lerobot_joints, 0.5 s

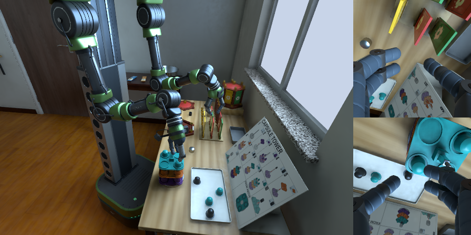R joints -8 4 114 -23 -85 -140, 528 -193 197, 3 7 -100, -81 58 2, 31, tips 0 -25 146, 12 23 147, -12 23 147. L joints -6 3 116 -27 -88 -131, 521 217 203, 9 -9 -99, 67 74 -1, 30, tips 0 24 146, 12 -23 146, -12 -23 147. Torso joints 664. Base. Camera 809 -675 722, -44 73 -53, 85 53 3
{"right_j1.pos": -7.9, "right_j2.pos": 4.1, "right_j3.pos": 113.7, "right_j4.pos": -23.1, "right_j5.pos": -85.4, "right_j6.pos": -139.8, "right_grip.pos": 24, "right_thumb_x.pos": 0.0, "right_thumb_y.pos": -24.5, "right_thumb_z.pos": 145.7, "right_index_x.pos": 11.5, "right_index_y.pos": 23.4, "right_index_z.pos": 146.9, "right_middle_x.pos": -11.5, "right_middle_y.pos": 23.3, "right_middle_z.pos": 146.5, "left_j1.pos": -5.6, "left_j2.pos": 2.6, "left_j3.pos": 116.2, "left_j4.pos": -27.1, "left_j5.pos": -88.0, "left_j6.pos": -130.6, "left_grip.pos": 24, "left_thumb_x.pos": 0.0, "left_thumb_y.pos": 24.1, "left_thumb_z.pos": 145.6, "left_index_x.pos": 11.5, "left_index_y.pos": -22.9, "left_index_z.pos": 146.2, "left_middle_x.pos": -11.5, "left_middle_y.pos": -23.0, "left_middle_z.pos": 146.6, "t1.pos": 664.4, "forward.pos": 0.0, "left.pos": 0.0, "turn_left.pos": 0.0}

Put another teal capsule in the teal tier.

{"right_j1.pos": -5.5, "right_j2.pos": 18.9, "right_j3.pos": 81.4, "right_j4.pos": -19.7, "right_j5.pos": -65.3, "right_j6.pos": -146.8, "right_grip.pos": 24, "right_thumb_x.pos": 0.0, "right_thumb_y.pos": -23.7, "right_thumb_z.pos": 145.7, "right_index_x.pos": 11.5, "right_index_y.pos": 23.5, "right_index_z.pos": 146.8, "right_middle_x.pos": -11.5, "right_middle_y.pos": 23.4, "right_middle_z.pos": 146.5, "left_j1.pos": -5.6, "left_j2.pos": 2.6, "left_j3.pos": 116.3, "left_j4.pos": -27.1, "left_j5.pos": -88.0, "left_j6.pos": -130.6, "left_grip.pos": 24, "left_thumb_x.pos": 0.0, "left_thumb_y.pos": 23.7, "left_thumb_z.pos": 145.8, "left_index_x.pos": 11.5, "left_index_y.pos": -23.1, "left_index_z.pos": 146.1, "left_middle_x.pos": -11.5, "left_middle_y.pos": -23.4, "left_middle_z.pos": 146.7, "t1.pos": 664.4, "forward.pos": 0.1, "left.pos": 0.0, "turn_left.pos": 0.0}
